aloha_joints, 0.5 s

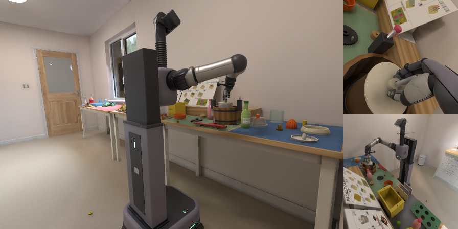R joints 119 62 59 105 -76 -44 -2, 521 -157 908, 0 3 -100, 77 64 2, 18, tips 13 22 104, 21 54 106, 6 52 105, -9 36 47. Torso joints 683. Base. Camera -587 -796 998, 66 74 -15, 74 -67 -3
[2.082, 1.078, 1.028, 1.839, -1.325, -0.767, -0.029, 0.22, 0.013, 0.022, 0.104, 0.021, 0.054, 0.106, 0.006, 0.052, 0.105, -0.009, 0.036, 0.047, 0.683, 0.000, 0.000, 0.000]

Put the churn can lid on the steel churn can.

[2.079, 1.078, 1.025, 1.839, -1.328, -0.761, -0.029, 0.44, 0.013, 0.013, 0.104, 0.021, 0.065, 0.106, 0.006, 0.064, 0.106, -0.009, 0.035, 0.049, 0.683, 0.000, 0.000, 0.000]
